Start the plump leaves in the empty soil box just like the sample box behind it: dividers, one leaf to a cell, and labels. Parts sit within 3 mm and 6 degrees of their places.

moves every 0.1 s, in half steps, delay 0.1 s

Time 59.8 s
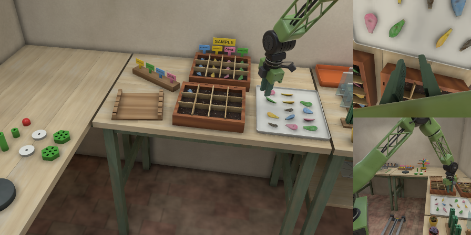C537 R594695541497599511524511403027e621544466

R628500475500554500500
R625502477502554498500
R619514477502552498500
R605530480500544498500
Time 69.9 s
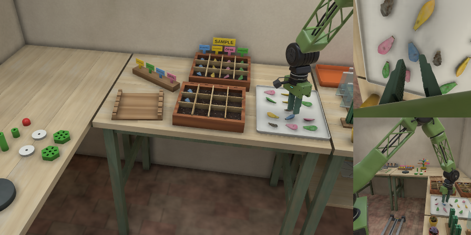C537 R616705522504599488469512594027e632544470

R498534502
R500540502
R500530500
R500518500
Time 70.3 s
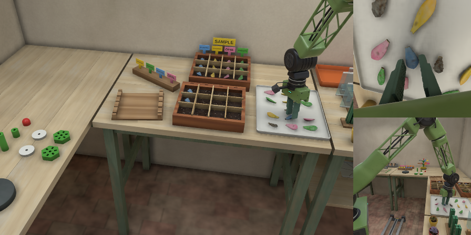C537 R616711522504599488469512594027e631549474

R500510500
hold
R500502500500500500497
hold
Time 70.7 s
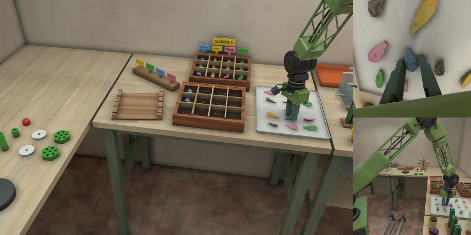C537 R616712522504599488469512594027e631550474

R500502498
hold
hold
hold
